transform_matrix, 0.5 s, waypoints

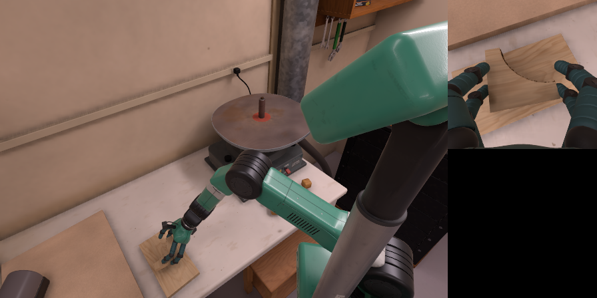R 131 658 77, -34 59 -74, 87 50 0, 88, tips 18 -52 146, 18 52 147, -18 55 146, -18 -56 146. Camera -266 283 956, 74 20 -64, 20 -98 -7
matrix: -0.368 0.867 -0.336 0.131 0.638 0.499 0.586 0.658 0.676 0.001 -0.737 0.077; gripper: 0.088; thumb: 0.018 -0.052 0.146; index: 0.018 0.052 0.147; middle: -0.018 0.055 0.146; ring: -0.018 -0.056 0.146

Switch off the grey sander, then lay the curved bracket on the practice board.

matrix: -0.368 0.867 -0.336 0.131 0.639 0.498 0.586 0.659 0.676 0.001 -0.737 0.050; gripper: 0.091; thumb: 0.018 -0.057 0.146; index: 0.018 0.057 0.147; middle: -0.018 0.016 0.144; ring: -0.018 -0.016 0.144
